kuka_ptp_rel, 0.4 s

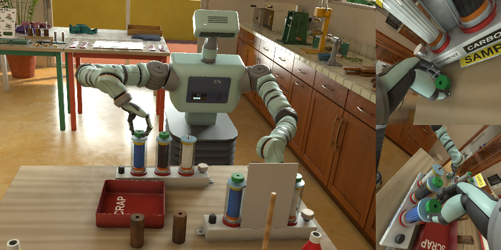R joints 72 85 -44 93 149 -89 -22, 519 -307 995, 0 0 -100, 29 96 0, 26, tips 13 19 104, 20 58 105, 5 56 105. L joints 81 25 -53 49 58 -89 95, 729 152 816, 0 0 -100, -88 -47 0, 30, tips 12 -15 105, 21 -58 105, 5 -57 106. Torso joints 173. Base. Camera 1754 -337 1518, -92 14 -37, 13 99 7

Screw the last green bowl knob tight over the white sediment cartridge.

R: GRIP(11.5)
L: PTP_REL {A1 0.33, A2 0.65, A3 0.76, A4 2.07, A5 1.01, A6 -2.48, A7 0.79}
L: GRIP(11.9)
L: SET_thumb({thumb_x 1.5, thumb_y -17.2, thumb_z -4.3})
L: SET_index({index_x -1.3, index_y 8.7, index_z -2.1})
L: SET_middle({middle_x 0.0, middle_y 5.1, middle_z -3.3})
